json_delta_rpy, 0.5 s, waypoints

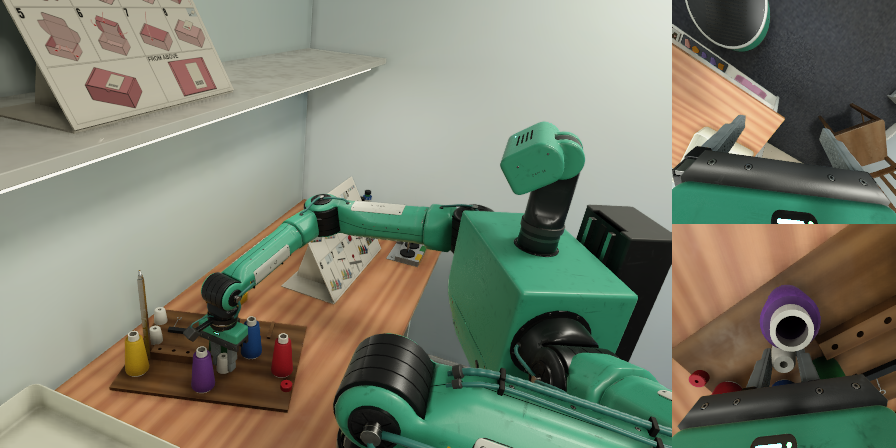R 664 -150 42, 0 0 -100, 87 -50 0, 33. L 433 489 385, 0 0 -100, 0 100 0, 110. Base. Camera 515 779 881, -9 -90 -43, -99 6 8

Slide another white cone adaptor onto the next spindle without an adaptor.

{"right": {"position": {"x": -27.9, "y": -28.6, "z": 101.5}, "rotation": {"roll": -0.1, "pitch": -0.1, "yaw": -0.5}, "grip": 0.22}, "left": {"position": {"x": -0.1, "y": 0.0, "z": 0.0}}, "base": {"forward": 0.0, "left": -0.1, "turn_left": 0.0}}
